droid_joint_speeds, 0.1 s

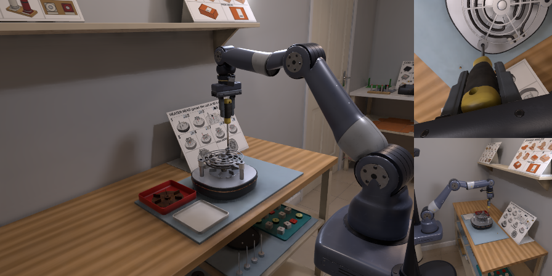R joints 7 48 35 0 97 -167, 647 -71 290, 1 -1 -100, 34 94 0, 33. Torso joints 539. Base. Camera -108 803 571, 67 -67 -31, -72 -69 -5

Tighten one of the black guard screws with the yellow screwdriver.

[0.01, 0.02, 0.04, 0.00, -0.06, -0.01, 1.00, 0.000, 0.000, 0.000, 0.00]
